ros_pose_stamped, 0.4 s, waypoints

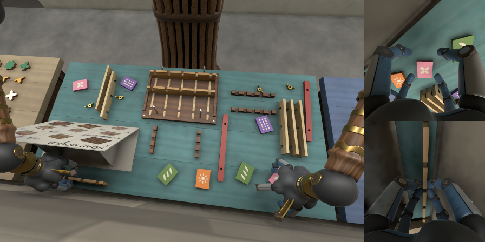R 833 -389 868, 16 0 -99, 70 -70 11, 13, tips 0 -17 177, 16 2 177, 2 16 177, -15 -2 177. L 774 423 870, 0 0 -100, 15 -99 0, 94, tips 0 57 179, 57 0 179, 0 -57 179, -57 0 179. Base. Camera 804 115 1604, -32 -9 -94, -11 99 -6
right_pose: {position: {x: 0.8335, y: -0.3888, z: 0.8678}, orientation: {x: 0.920, y: 0.383, z: 0.073, w: 0.031}}
right_gripper: {position: 0.0132}
right_thumb: {thumb_x: 0.0000, thumb_y: -0.0167, thumb_z: 0.1774}
right_index: {index_x: 0.0161, index_y: 0.0023, index_z: 0.1771}
right_middle: {middle_x: 0.0019, middle_y: 0.0161, middle_z: 0.1767}
right_ring: {ring_x: -0.0149, ring_y: -0.0022, ring_z: 0.1774}
left_pose: {position: {x: 0.7742, y: 0.4233, z: 0.8701}, orientation: {x: -0.997, y: -0.074, z: -0.001, w: 0.000}}
left_gripper: {position: 0.0944}
left_thumb: {thumb_x: 0.0000, thumb_y: 0.0575, thumb_z: 0.1791}
left_index: {index_x: 0.0567, index_y: 0.0000, index_z: 0.1787}
left_middle: {middle_x: 0.0000, middle_y: -0.0566, middle_z: 0.1787}
left_ring: {ring_x: -0.0566, ring_y: 0.0000, ring_z: 0.1787}
base: {forward: 0.0000, left: 0.0000, turn_left: 0.000}

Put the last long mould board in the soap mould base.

right_pose: {position: {x: 0.8326, y: -0.3721, z: 0.8941}, orientation: {x: 0.920, y: 0.383, z: 0.073, w: 0.030}}
right_gripper: {position: 0.0000}
right_thumb: {thumb_x: 0.0000, thumb_y: -0.0099, thumb_z: 0.1734}
right_index: {index_x: 0.0051, index_y: -0.0027, index_z: 0.1711}
right_middle: {middle_x: -0.0012, middle_y: 0.0064, middle_z: 0.1717}
right_ring: {ring_x: -0.0040, ring_y: 0.0014, ring_z: 0.1714}
left_pose: {position: {x: 0.7741, y: 0.4234, z: 0.8702}, orientation: {x: -0.997, y: -0.074, z: -0.001, w: 0.000}}
left_gripper: {position: 0.0946}
left_thumb: {thumb_x: 0.0000, thumb_y: 0.0574, thumb_z: 0.1792}
left_index: {index_x: 0.0571, index_y: 0.0000, index_z: 0.1787}
left_middle: {middle_x: 0.0000, middle_y: -0.0570, middle_z: 0.1788}
left_ring: {ring_x: -0.0570, ring_y: 0.0000, ring_z: 0.1787}
base: {forward: 0.0000, left: -0.0001, turn_left: 0.000}
